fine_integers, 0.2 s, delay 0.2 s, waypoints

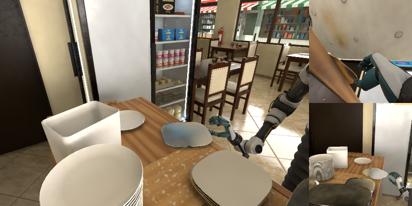R 275 -464 4, 78 -62 9, -4 10 99, 36, tips 15 21 124, 21 72 126, 4 72 125, -12 73 122, -28 75 109. Camera 917 -7 483, -50 -76 -42, -83 55 -1
27498,-46395,391,13502,6924,6779,3588,1521,2143,12437,2098,7227,12566,403,7234,12542,-1243,7325,12178,-2770,7516,10946

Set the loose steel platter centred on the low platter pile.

29245,-46807,331,13511,6920,6773,2356,1529,2769,12389,2098,6526,12523,403,6734,12542,-1243,6620,12180,-2776,6858,10947
